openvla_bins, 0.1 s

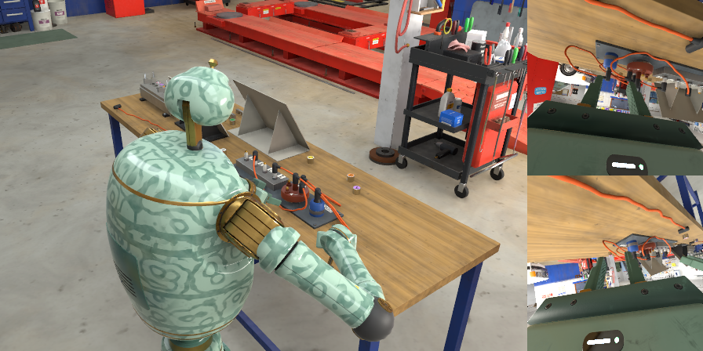R 218 198 1536, 11 11 99, -99 -8 12, 34. L 29 79 1698, 63 24 74, -64 -38 67, 43. Base. Camera 1038, 0 -88 -48

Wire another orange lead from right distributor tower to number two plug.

128 128 128 128 128 128 79 128 128 128 128 128 128 100 127 147 128
